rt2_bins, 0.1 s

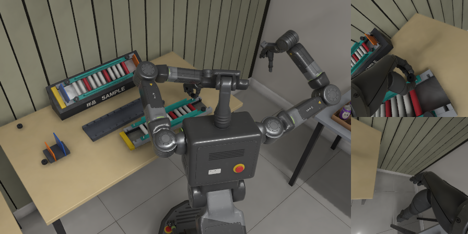R 474 -368 267, 0 0 -100, 100 0 0, 96, tips 15 -12 123, 21 106 124, 4 106 125, -13 107 122, -28 104 102. L 496 -7 77, 0 1 -100, -92 -39 -1, 19, tips 15 -30 124, 24 -64 125, 6 -63 125, -10 -43 56, -22 -42 51. Base. Camera -791 372 1260, 69 -15 -71, -19 -98 3

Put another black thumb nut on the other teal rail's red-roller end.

0 128 128 128 128 128 128 0 128 128 128 128 128 128 128 128 128 128 128 128 128 128 128 128 128 127 128 128 128 245 128 128 128 128 128 128 128 128 128 128 128 128 128 128 128 128 128 128
